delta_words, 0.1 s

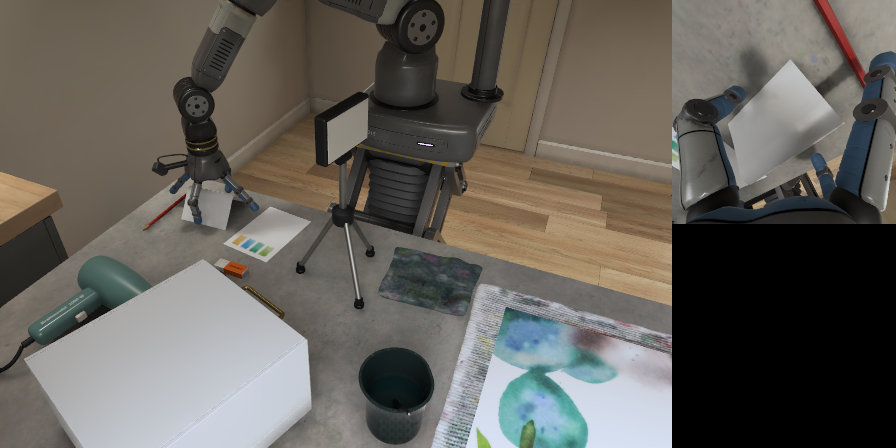R -259 602 890, 1 100 1, 35 -1 94, 102, tips 0 -59 121, 96 0 108, 0 57 120, -97 0 108. Camera 625, -1 59 80, 100 1 0

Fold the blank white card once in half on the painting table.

R up 3 tipaway 0 open 17t500493502i500500500m500510502r500500500
